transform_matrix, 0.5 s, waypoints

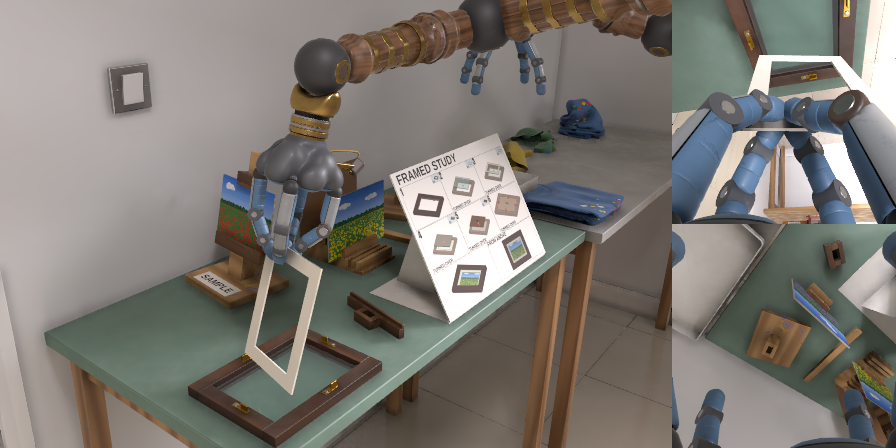R 717 -195 1131, 0 0 -100, 0 100 0, 195, tips 0 -110 179, 109 0 179, 0 109 179, -109 0 179. L 528 690 1007, 4 27 -96, -79 -59 -20, 3, tips 0 12 177, 11 1 177, 0 -11 178, -11 -1 178. Base. Camera -210 1306 1433, 66 -65 -37, -70 -71 0
right matrix: -1.000 0.001 -0.002 0.717 0.001 1.000 0.000 -0.195 0.002 0.000 -1.000 1.131; gripper: 0.195; thumb: 0.000 -0.110 0.179; index: 0.109 0.000 0.179; middle: 0.000 0.109 0.179; ring: -0.109 0.000 0.179
left matrix: 0.617 -0.786 0.041 0.528 -0.764 -0.586 0.270 0.690 -0.188 -0.197 -0.962 1.007; gripper: 0.003; thumb: 0.000 0.012 0.177; index: 0.011 0.001 0.177; middle: 0.000 -0.011 0.178; ring: -0.011 -0.001 0.178
base: 0.000 0.000 0.000

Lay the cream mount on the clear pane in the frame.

left matrix: 0.617 -0.786 0.037 0.527 -0.763 -0.585 0.276 0.691 -0.196 -0.198 -0.960 1.001; gripper: 0.000; thumb: 0.000 -0.003 0.167; index: -0.011 -0.003 0.162; middle: 0.000 0.012 0.161; ring: 0.014 0.002 0.162
